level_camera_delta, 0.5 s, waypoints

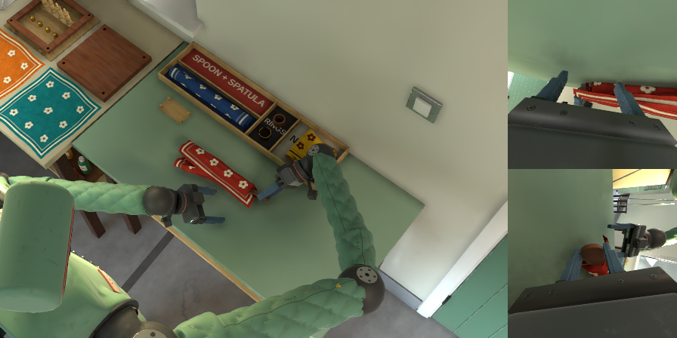R 37 1769 847, -79 48 -37, -34 -86 -38, 40. L -109 1783 821, 75 63 22, -28 0 96, 86. Base. Camera 1809, 0 88 47, 100 0 0

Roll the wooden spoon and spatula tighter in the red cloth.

R500500500500500500490 L480487508500516502484 B500500500
